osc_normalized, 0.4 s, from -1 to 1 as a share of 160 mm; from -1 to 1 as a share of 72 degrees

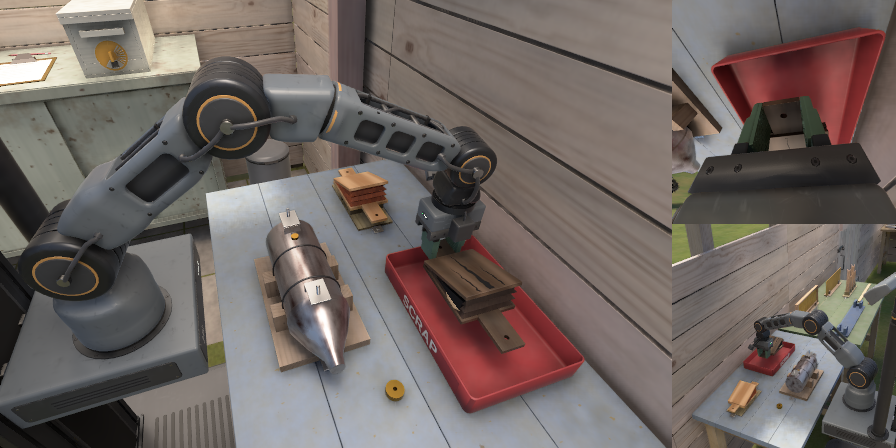R 626 -84 97, 0 3 -100, 100 -2 0, 38. Camera 290 -488 564, 24 73 -64, 95 -32 -1

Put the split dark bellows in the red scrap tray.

[0.002, -0.001, -0.030, 0.000, 0.000, 0.000, 1.00]
